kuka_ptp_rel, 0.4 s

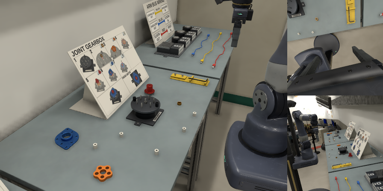R joints 61 -1 94 0 87 -61, 206 -259 289, 0 0 -100, 0 -100 0, 110. Torso joints 489. Base. Camera 247 743 584, 27 -82 -51, -95 -32 0

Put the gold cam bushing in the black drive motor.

SET_base({forward 38.5, left 43.7, turn_left -5.13})
